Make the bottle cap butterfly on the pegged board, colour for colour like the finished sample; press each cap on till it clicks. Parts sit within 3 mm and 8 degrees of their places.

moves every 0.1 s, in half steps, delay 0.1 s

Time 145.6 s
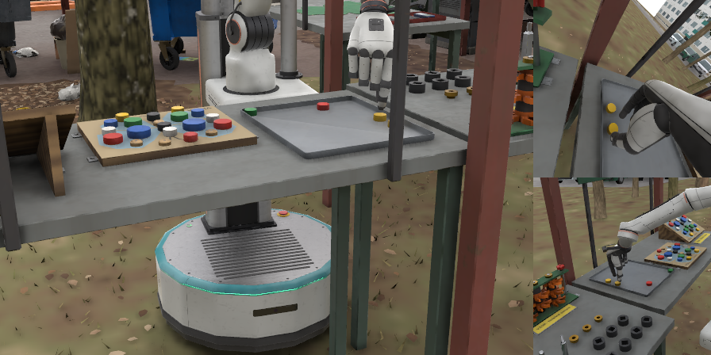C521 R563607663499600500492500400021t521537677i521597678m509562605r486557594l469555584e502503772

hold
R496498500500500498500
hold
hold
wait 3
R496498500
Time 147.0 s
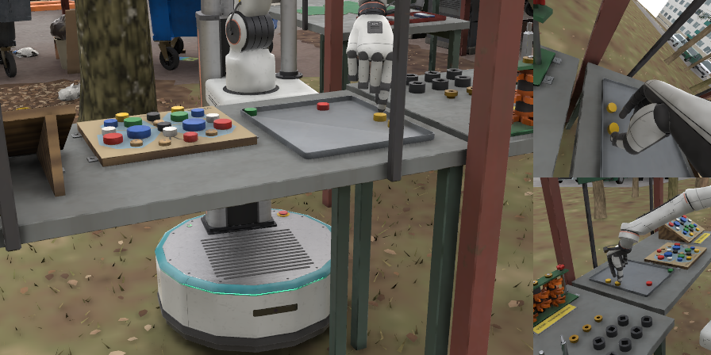C521 R563610663500600500493500400021t521537677i521597678m509562605r486557594l469555584e502504771

R498522502t500503500
R498516502t500505500i500497501
R498508502t500505500
Rt500505500i500495500
Rt499504500i500493500
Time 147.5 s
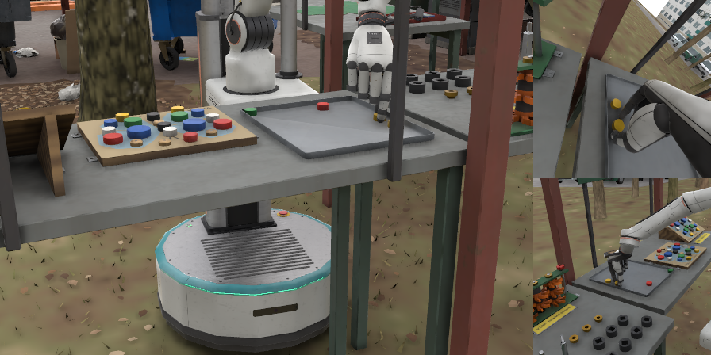C521 R563614663500600500493500400015t522542677i522594679m509562605r486557594l469555584e503504770

Rt499504500i500493500
Rt500502499i500497499
Rt502506498i501495498m500500498r500500498l501501498
R498496500t502508497i501494497m500499495r500500496l501501496
R498484500500502500500t501508498i501494498m500500495r500500496
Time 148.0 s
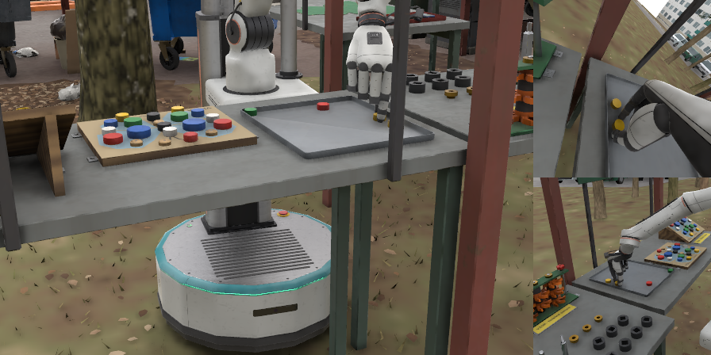C521 R563614663500600500493500400012t522543677i522591678m509562604r486557592l470556583e503504770

R494466499500506500500t500508498i500493498m500500495r500500496l501501496
R480450496500514500500m500500496r500500496l501501497
R463444489500520500500m500500496r500501496l501501497
R438452479500522500500i501492499m500500496r500501496l500501497
R416466471500524500500m500500496r500501496l500501497
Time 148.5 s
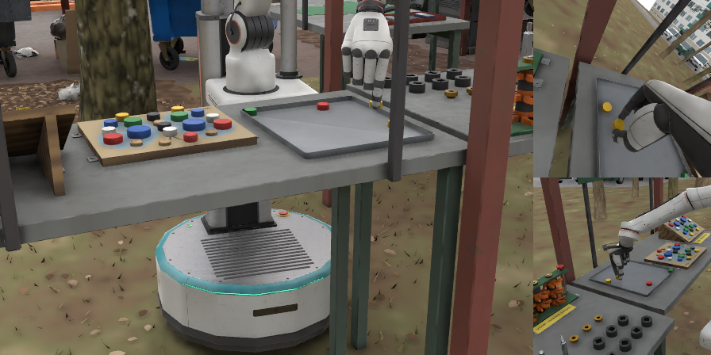C521 R557603661500600500481500402011t521544676i521591678m509562596r486558586l470557577e500503773

R407482466500524500500m500500496r500501496l500501497
R405490464500524502500m500500496r500501496l500501497
R405496466500524502500
R405498466500524502500t501508499m500502498r499502498l500501499
R405500466500526502500
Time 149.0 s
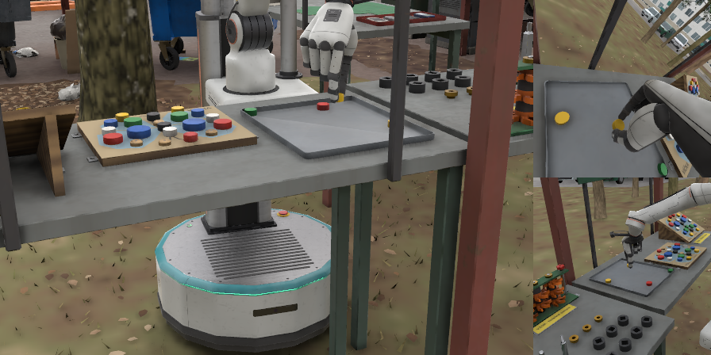C521 R532600651501600500459500409011t521544676i521591678m510562590r486559580l469559573e496502771

R403500464500526502500
R403500464500524502500
R403500466500524502500
R405500466498524502500
R405498466498524502500
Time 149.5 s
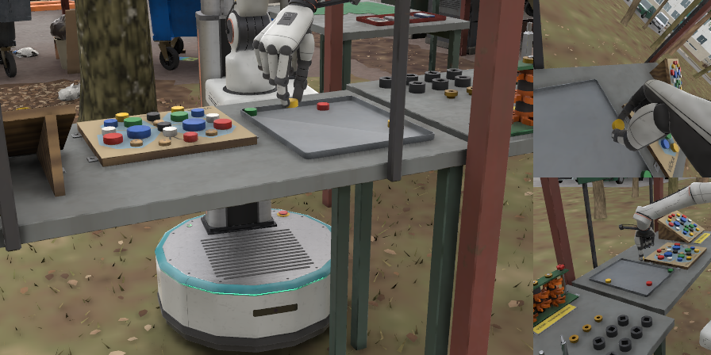C521 R506600641501600501439501421012t521544677i521591679m510564589r485560580l469560572e493504764

R405498466500524502500
R405500466500524502500
R407504466498524502500
R407506466498526504500
R420512471500524502500
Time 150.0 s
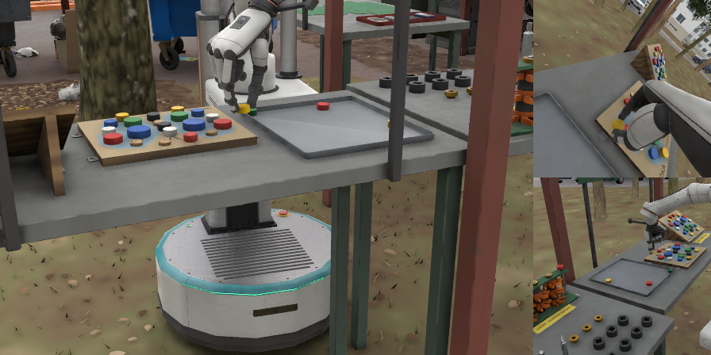C521 R480600631501600500422501437012t521544677i521591679m510564589r485560580l469560572e489508754

R438520479500524502500
R463522489498518502500
R484522495498512502500
R496514500500508502500
R500506502500504502500
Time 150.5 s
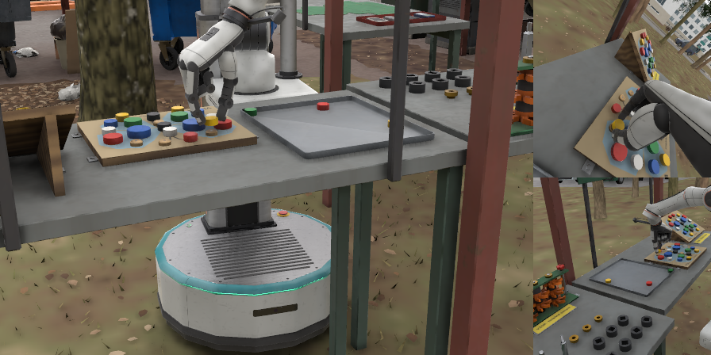C521 R468606627501600500413501451012t521544677i521591679m510564589r485560580l469560572e487513746

hold
R500500502
hold
hold
hold
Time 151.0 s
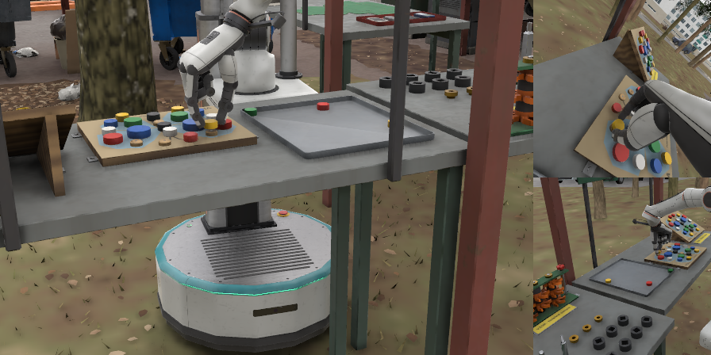C521 R468607627500600500412500452012t521544677i521591679m510564589r485560580l469560572e487513746

hold
R502498502
hold
R502498502
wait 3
R500502502
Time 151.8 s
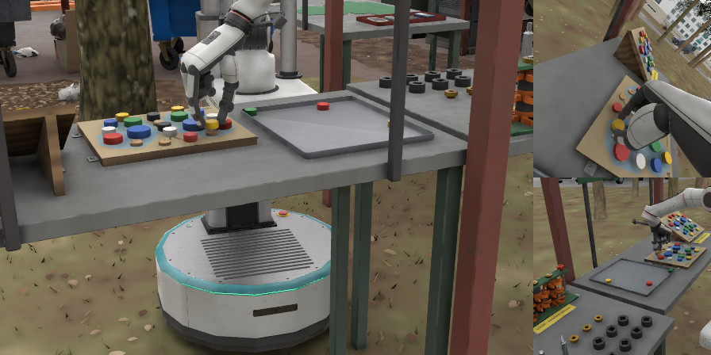C521 R468607627500600500412500452012t521544677i521591679m510564589r485560580l469560572e488513746

R498508502
R498512502
R500512502t502506498i501494498
R500510502t500502500i500498500
R500508502t500499500i500501500
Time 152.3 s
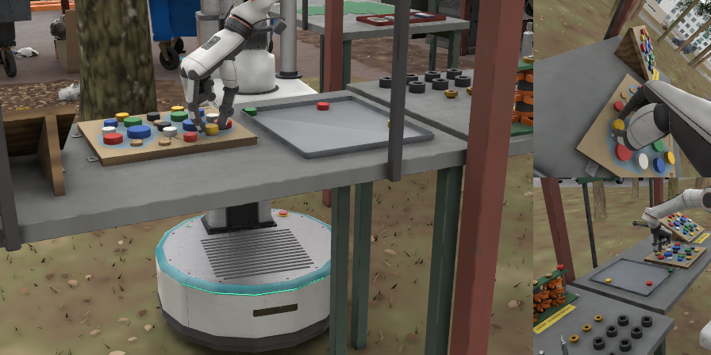C521 R468610627500600500412500452012t522544677i521591679m510564590r485560580l469560572e488513745

Ri500501500
R500498502t500498500i500502500
R500488502500498500500t500498500i500502500
R504478502500494500500t500494500i500505500m500499502r500499502l500499502
R521466508500486500500t500495500i500503500m499501505r500498506l500500504
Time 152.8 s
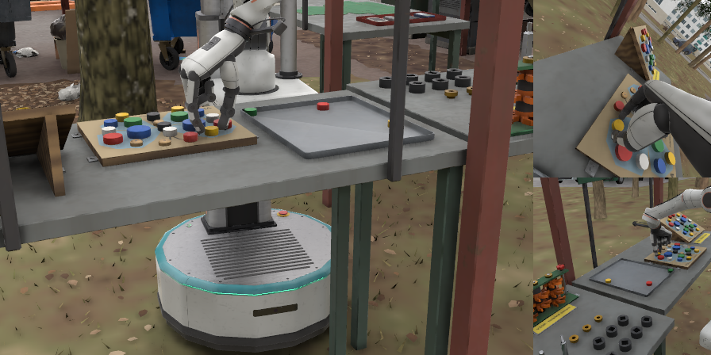C521 R468608627500600500413500451018t521540677i521595679m510564590r485560580l469559573e488513746

R545464512500478500500t500499500i500499500m499500507r500499505l500498505
R571472516500476500500t500499500i500499500m500499505r500498509l502497508
R591480520500474500500i500500499m500496507
R600488525500474500500i500500499m500497507r500499506l501498504
R598494524500474500500r500500503l500500502
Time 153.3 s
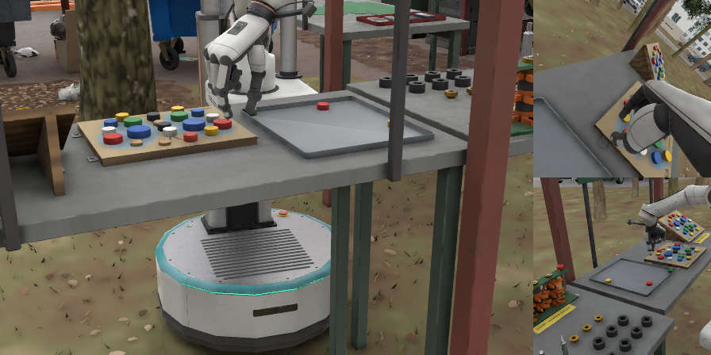C521 R489602631499600500427500432020t521537677i522596678m509560601r486557592l470556582e491508755

R596498522500474498500m500500503r500500502l500500502
R596498522500474498500m500501502
R598498524500474498500m500501502
R598500524500476498500m500501502
R596498522500476498500
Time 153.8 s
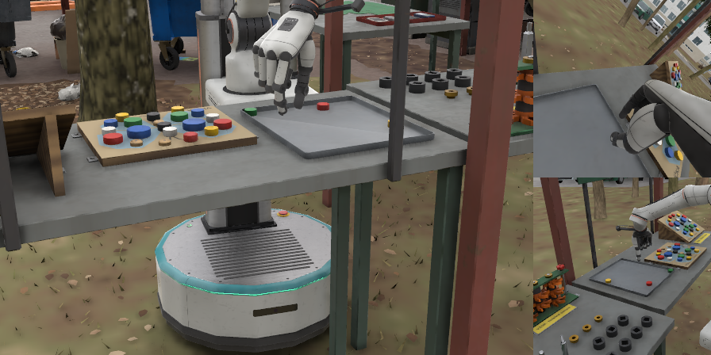C521 R516602637499600500445499416020t521537677i522596678m509561605r486557594l469556584e496506761

R596498522500474498500
R596498522500474496500
R596498524500474496500
R596498524500474498500
R596500522500476498500
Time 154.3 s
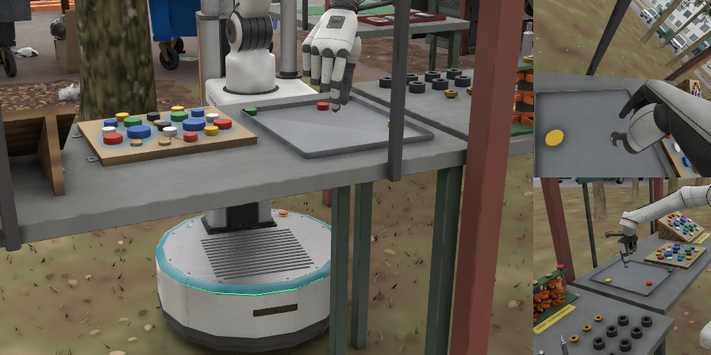C521 R543602644499600500467499405021t521537677i522596678m509561605r486557594l469556584e502506763

R596502522500476498500
R594504522500474498500
R581508519500474498500
R563516515502476496500
R537518509500480496500
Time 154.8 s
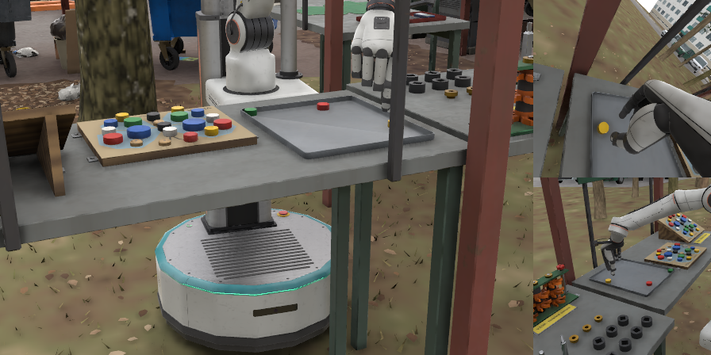C521 R567605649499600500491500400021t521537677i522596678m509561605r486557594l469556584e508508762

R514518503500486498500
R502512502
R498506500500498498500
hold
hold
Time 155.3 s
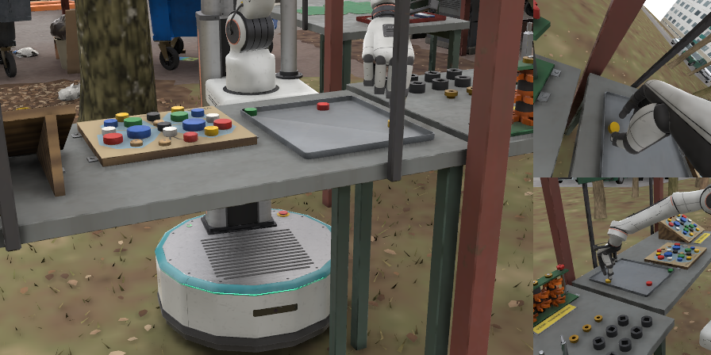C521 R570608649499600500498500400021t521537677i522596678m509561605r486557594l469556584e508508761

hold
hold
hold
R496498500
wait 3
R498510502
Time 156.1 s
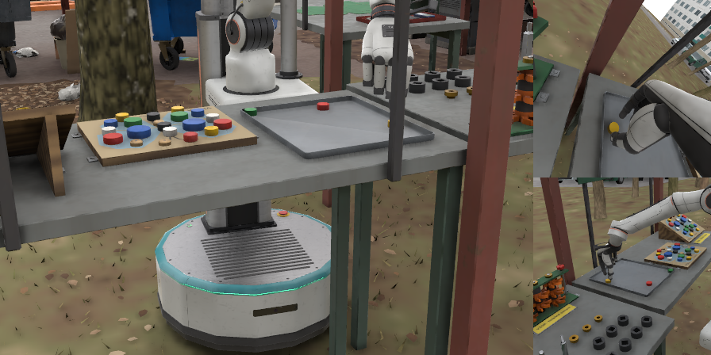C521 R569608649500600500497500400021t521537677i522596678m509561605r486557594l469556584e508508761

R500522502
R500526502
R498520502t500504500i500498500
R498514502t500506500i500496500
R498508502t500506500i500496500
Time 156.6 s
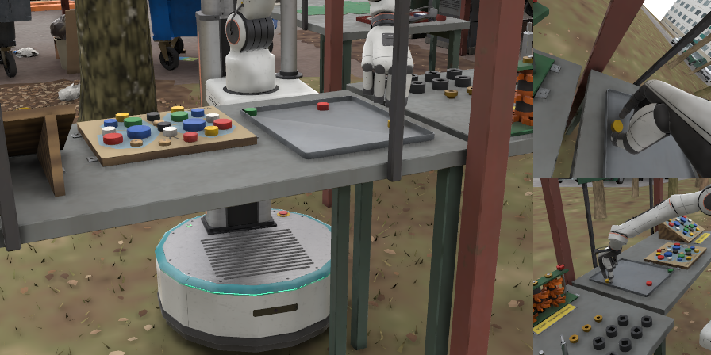C521 R569614649500600500497500400018t521539677i522596678m509561605r486557594l469556584e509509760

Rt500505500i500496500
R498500502t500505500i500496500
Rt500501500i500499500
Rt500505498i500496498m500501498r500500499l501500499
Rt501507497i501493498m500499495r500500496l501501496
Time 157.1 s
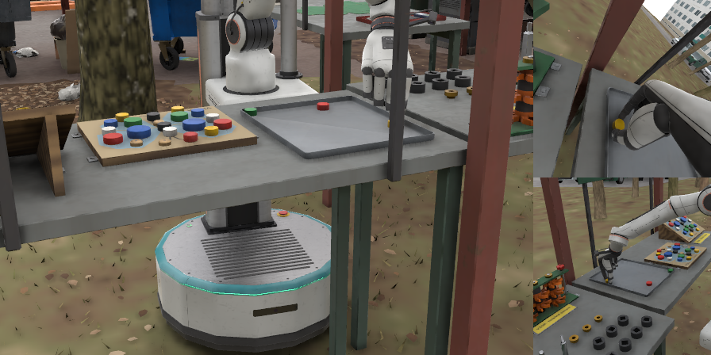C521 R569614649500600500497500400011t521544677i522592678m509561605r486557593l470556584e509510760

R498496502m500500495
R496482502m500500495r500500496l501501496
R492466499500504498500m500500495r500500496l501501497
R476450494500510498500m500500496r500501496l501501497
R457444490500516500500m500500496r500501496l500501497
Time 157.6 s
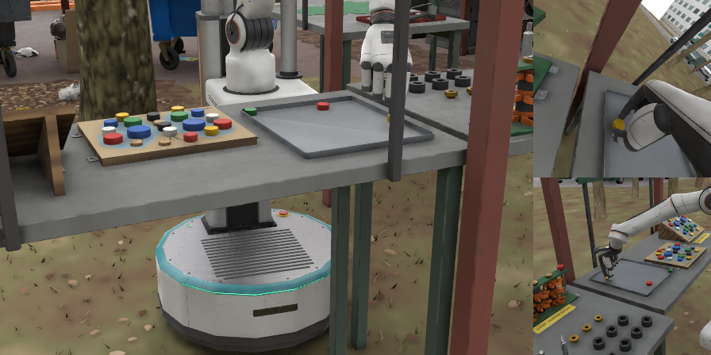C521 R567609649500600500494500400010t521545676i522592678m510561596r486557587l470557578e508508761

R429452482500516500500m500500496r500501496l500501497
R410470476500516500500m500500496r500501496l500501497
R394480471500518500500m500501496r500501496l500501497
R396486473500516502500
R396492473500516502500m500502498r499502498l500501498
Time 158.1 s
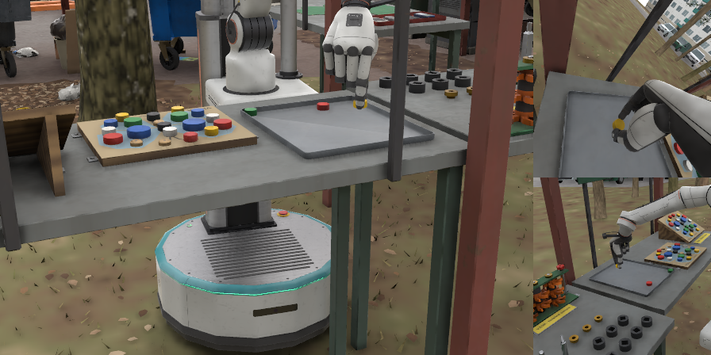C521 R544600642501600500478500402011t522545676i522592678m510562590r486559581l469559573e500506763

R394498473500518502500
R396498473500516502500
R396498473500516502500
R396498473498516502500
R396498473498518502500
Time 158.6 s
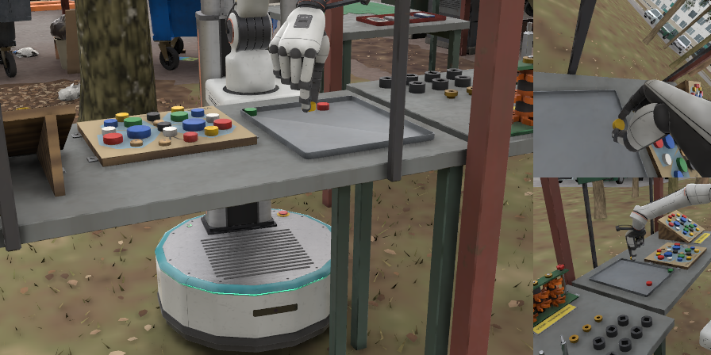C521 R515600634501600500463500407011t522545676i522592678m510564589r486560580l469560572e494505761

R394498473500518502500
R396498473500516502500
R394498473500516502500
R396498473498518502500
R398498473498518502500
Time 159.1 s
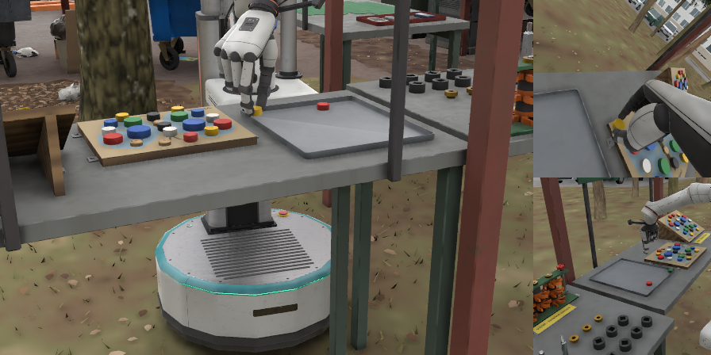C521 R486600626501600500448501414011t522545676i522592678m510564589r486560580l469560572e488507756

R396498473500516502500
R398498471500516502500
R396500471498518502500
R398500473498516502500
R396500473498516502500
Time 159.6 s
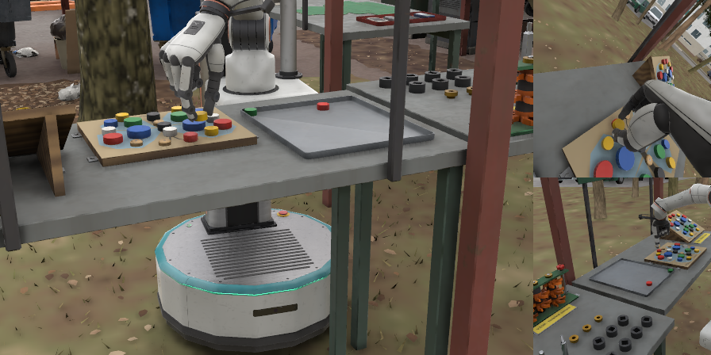C521 R457600618501600501436501424011t522545676i522592678m510564589r486560580l469560572e481512747

R398504473498518502500
R402506474498518502500
R417512479500516502500
R435516482500516502500
R463518489498514502500
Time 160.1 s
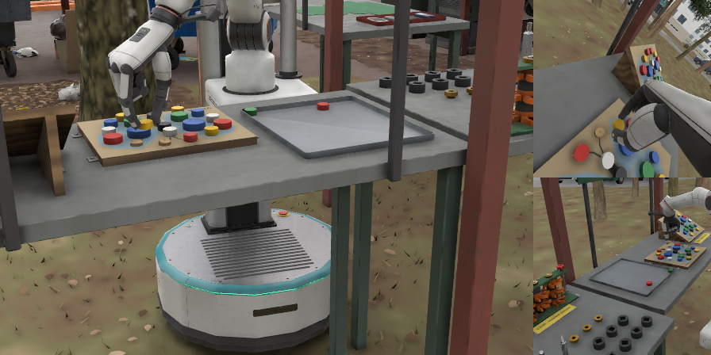C521 R433603611501600501424502435011t522545676i522592678m510564589r486560580l469560572e473521736

R482518496498512504500
R496512500
R502506502500504502500
R502502502
hold
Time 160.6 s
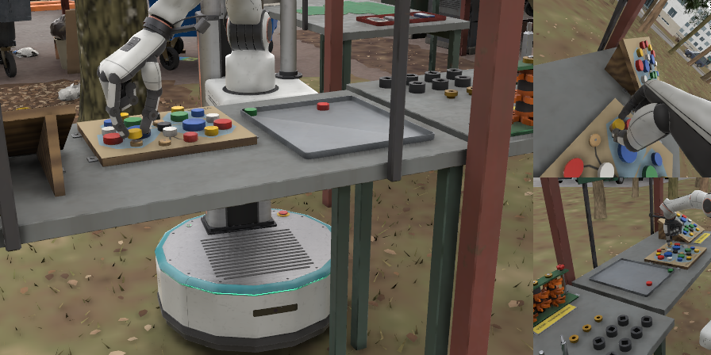C521 R430607610500600500420500440011t522545676i522592678m510564589r486560580l469560572e473523734

hold
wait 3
R504496504
hold
hold
hold
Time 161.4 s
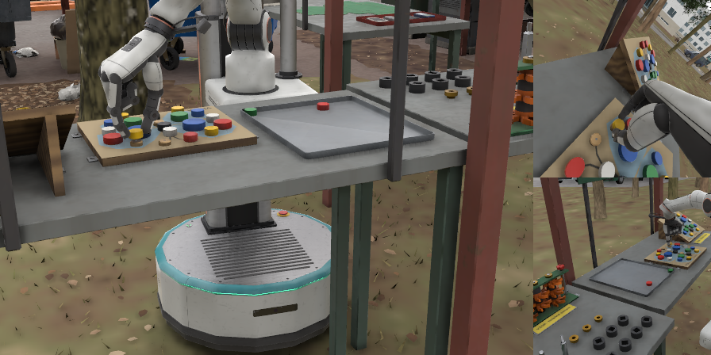C521 R431607610500600500420500440011t522545676i522592678m510564589r486560580l469560572e473523734

R502504502
R502508502
R502512502
R500512502t500504500i500494499
R500510502t500501500i500498500
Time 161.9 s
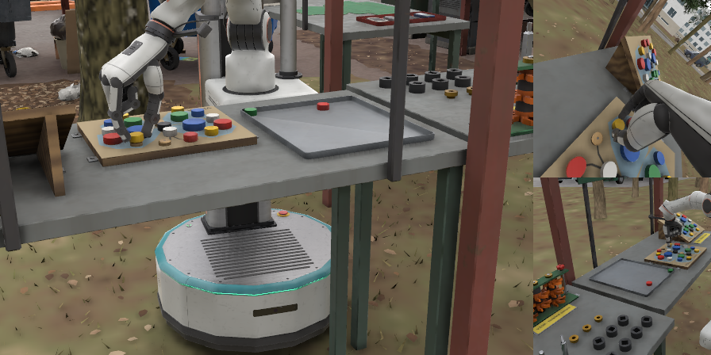C521 R431609610500600500420500440012t521545676i522592678m510564589r486560580l469560572e473523734

R500508502t500500499i500501500
Rt500499500i500502500
R502496502t500498500i500502500
R502486502500498500500t500498500i500502500
R506476504500496500500t500498500m500500501r500500501l500500501
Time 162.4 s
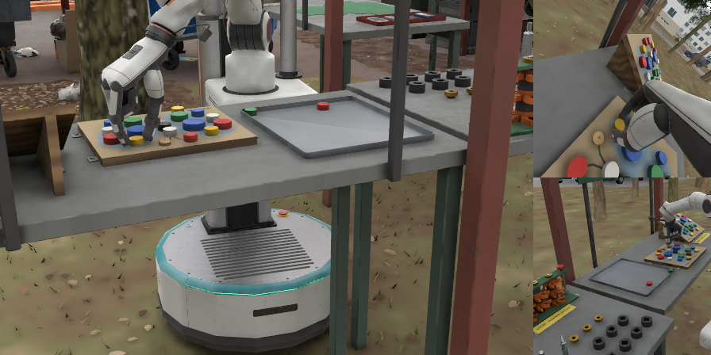C521 R431610610500600500421500439016t521542676i522594678m510564589r486560580l469560572e473523734

R519468518500496500500t500496500m500499507r500497504l500499502
R539466531500496500500t500496500i500501500m500497510r500498508l501497507
R560470547t500496500m499499510r500499506l501497509
R573480558500496500500m499501506r500500504l501499505
R579490563m499501505r500500503l500500502
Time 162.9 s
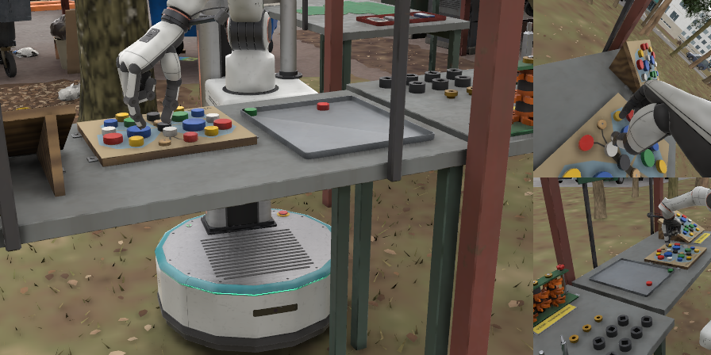C521 R443603620500600499423499436021t521537676i522596678m509562601r486558588l469557581e478514745

R581494565502496500500r500500503l500500502
R581496563m500500503r500500503
R581498565502496498500m500500502r500500503l501500502
R581500565502496498500r500500503l501499501
R581500563502496498500l501499501
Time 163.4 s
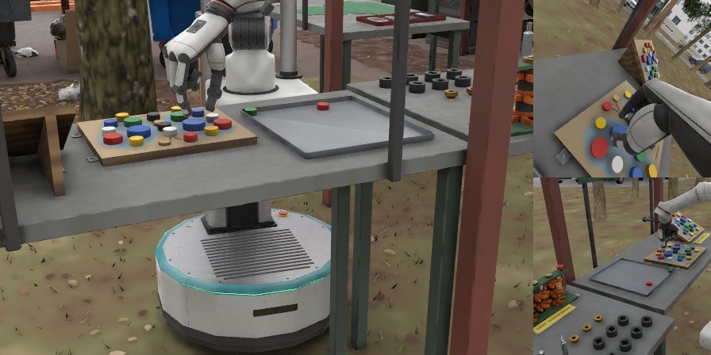C521 R465602637499600499425499434021t521537676i522596678m509562605r486558593l469556583e485505762

R583498563502496498500r500499501l501499501
R581498565
R581500565502498498500
R581500563502496498500
R581500563504496498500
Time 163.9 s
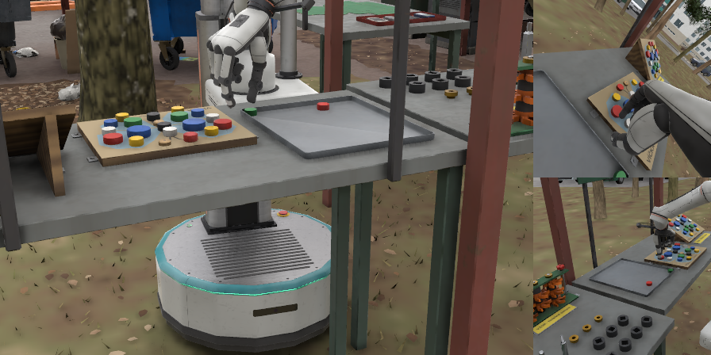C521 R488602654499600498427498432021t521537676i522596678m509562605r486557594l470555584e488500776

R579498563504496498500
R579500563502496498500
R581500563502496498500
R581500563502496498500
R579500563502496498500
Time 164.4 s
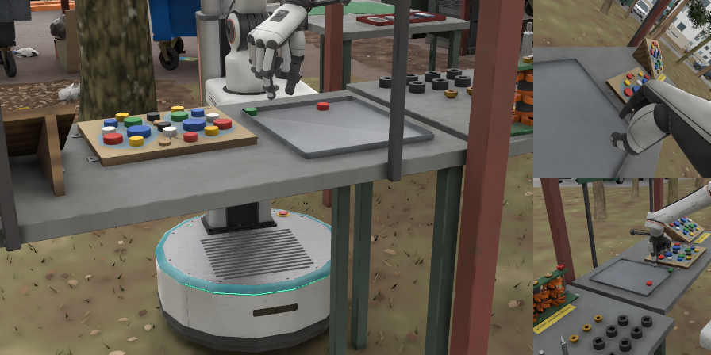C521 R510602672499600498430498429021t521537676i522596678m509562605r486557594l470555584e488499786

R579504563504496498500
R579508561504496496500
R568512554
R555514543502496498500
R534518527
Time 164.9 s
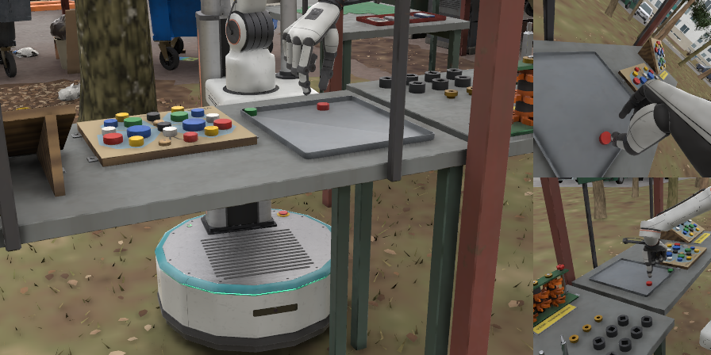C521 R529604687499600499432498427021t521537676i522596678m509562605r486557594l470555584e488499789

R515520513504496498500
R506516504
R502506500500498498500
R500502500500498498500
hold
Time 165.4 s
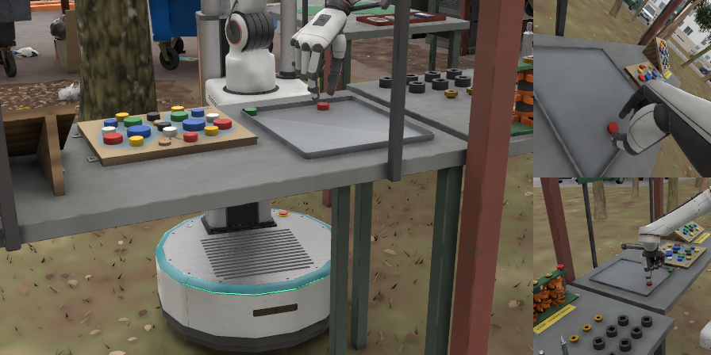C521 R531608689500600500434500425021t521537676i522596678m509562605r486557594l470555584e489499788

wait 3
R498498500
R496500500
R496500500
hold
hold
